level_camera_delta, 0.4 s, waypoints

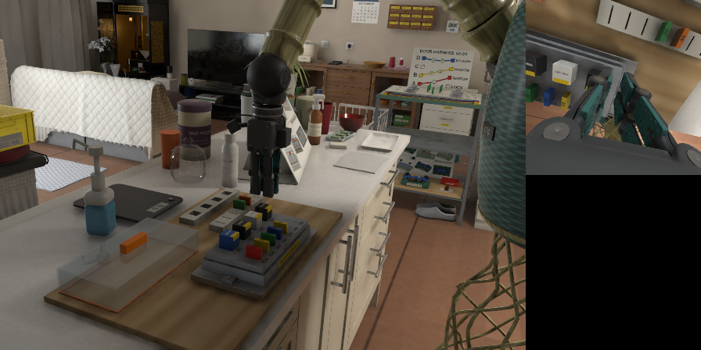R 19 352 963, 1 100 0, 42 0 91, 14. Base. Camera 472, 1 32 95, 100 -4 0

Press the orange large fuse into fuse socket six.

R467511589500500500500 B500500500
